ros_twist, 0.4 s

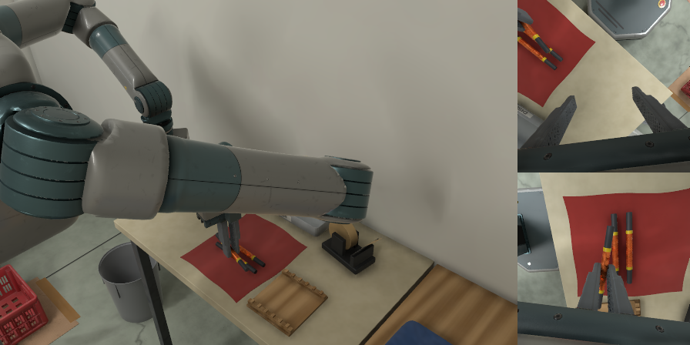R 452 -41 67, 0 0 -100, 98 -20 0, 12. L 443 175 148, 0 0 -100, -77 64 0, 99. Base. Camera -64 -754 916, 54 61 -58, 72 -69 -6

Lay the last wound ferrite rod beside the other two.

right_twist: {linear: {x: -0.004, y: 0.030, z: -0.066}, angular: {x: 0.00, y: 0.00, z: 0.37}}
right_gripper: {position: 0.007}
left_twist: {linear: {x: 0.000, y: 0.001, z: 0.000}, angular: {x: 0.00, y: 0.00, z: 0.00}}
left_gripper: {position: 0.099}
cmd_vel: {linear: {x: 0.000, y: 0.000}, angular: {z: 0.000}}
